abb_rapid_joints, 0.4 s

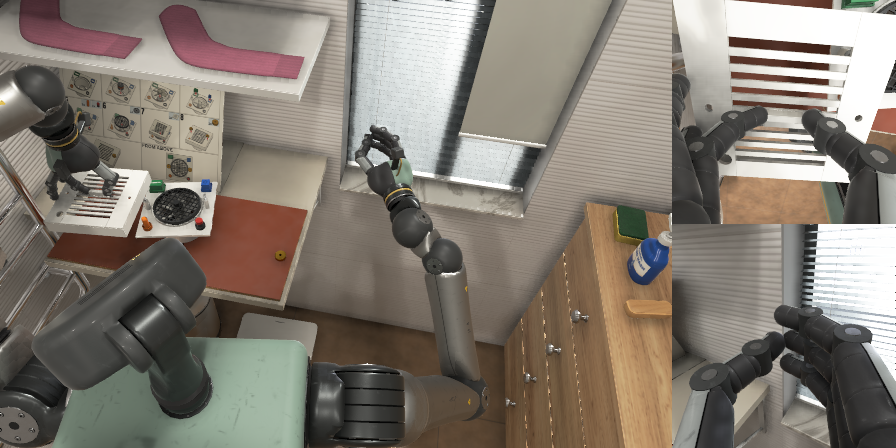R joints 19 37 9 129 -37 -32 149, 636 -260 230, 95 30 10, 30 -95 8, 0, tips 0 -8 144, 23 2 146, 0 6 147, -23 2 146. L joints 153 40 -135 101 -81 39 -137, 515 309 180, 10 0 -99, -7 -100 -1, 27, tips 0 24 144, 23 -78 145, 0 -21 146, -23 -78 145. Torso joints 564. Base. Camera -184 -181 944, 63 -1 -77, 2 -100 2
T_ROB_R: MoveAbsJ [18.8,36.9,9.2,129.4,-37.3,-32.3,148.8], vmax, fine, tool0;
T_ROB_R: g_MoveTo 0.0;
T_ROB_R: Set_thumb [0.0,-7.9,144.0];
T_ROB_R: Set_index [23.0,2.2,145.7];
T_ROB_R: Set_middle [0.0,6.4,147.5];
T_ROB_R: Set_ring [-23.0,2.2,145.7];
T_ROB_L: MoveAbsJ [153.2,39.7,-135.2,100.7,-80.8,39.3,-136.9], vmax, fine, tool0;
T_ROB_L: g_MoveTo 26.8;
T_ROB_L: Set_thumb [0.0,23.8,144.4];
T_ROB_L: Set_index [23.0,-78.0,145.0];
T_ROB_L: Set_middle [0.0,-20.7,146.3];
T_ROB_L: Set_ring [-23.0,-77.6,144.9];
Set_torso [564.2];
Set_base [0.0,0.0,0.0];

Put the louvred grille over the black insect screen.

T_ROB_R: MoveAbsJ [18.7,36.9,9.3,129.5,-37.3,-32.2,148.8], vmax, fine, tool0;
T_ROB_R: Set_thumb [0.0,-5.9,143.3];
T_ROB_R: Set_index [23.0,1.9,145.6];
T_ROB_R: Set_middle [0.0,3.2,145.5];
T_ROB_R: Set_ring [-23.0,1.9,145.6];
T_ROB_L: MoveAbsJ [149.1,30.3,-130.9,96.9,-76.9,42.0,-124.2], vmax, fine, tool0;
T_ROB_L: g_MoveTo 12.0;
T_ROB_L: Set_thumb [0.0,13.7,141.4];
T_ROB_L: Set_index [23.0,-78.6,144.8];
T_ROB_L: Set_middle [0.0,-5.1,140.7];
T_ROB_L: Set_ring [-23.0,-78.1,144.7];
Set_base [0.1,0.0,0.0];
